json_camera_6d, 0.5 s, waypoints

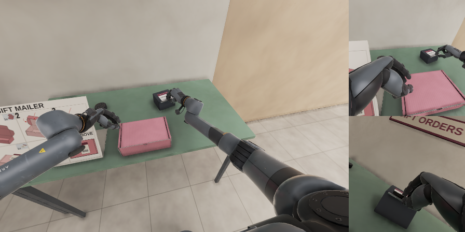R -33 -109 862, -46 17 87, -36 -93 0, 0, tips 17 41 123, 24 54 124, 6 55 125, -13 40 63. L -249 35 590, 55 44 71, 36 64 -68, 14, tips 17 -31 123, 25 -62 124, 6 -62 125, -13 -40 67. Base. Camera 615, 0 -72 -70
{"right": {"position": [-0.033, -0.109, 0.862], "rotation": [-0.812, 0.312, -0.493, -0.357, -0.934, -0.002], "gripper": 0.000, "thumb": [0.017, 0.041, 0.123], "index": [0.024, 0.054, 0.124], "middle": [0.006, 0.055, 0.125], "ring": [-0.013, 0.040, 0.063]}, "left": {"position": [-0.249, 0.035, 0.590], "rotation": [0.754, -0.627, -0.196, 0.358, 0.642, -0.678], "gripper": 0.014, "thumb": [0.017, -0.031, 0.123], "index": [0.025, -0.062, 0.124], "middle": [0.006, -0.062, 0.125], "ring": [-0.013, -0.040, 0.067]}, "base": [0.000, 0.000, 0.000]}

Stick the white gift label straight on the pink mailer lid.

{"right": {"position": [-0.026, -0.160, 0.792], "rotation": [-0.812, 0.311, -0.494, -0.357, -0.934, -0.002], "gripper": 0.000, "thumb": [0.018, 0.049, 0.120], "index": [0.024, 0.049, 0.123], "middle": [0.006, 0.048, 0.122], "ring": [-0.013, 0.041, 0.057]}, "left": {"position": [-0.249, 0.035, 0.589], "rotation": [0.754, -0.627, -0.196, 0.358, 0.643, -0.677], "gripper": 0.015, "thumb": [0.017, -0.031, 0.123], "index": [0.025, -0.062, 0.124], "middle": [0.006, -0.062, 0.124], "ring": [-0.013, -0.040, 0.067]}, "base": [0.000, 0.000, 0.000]}
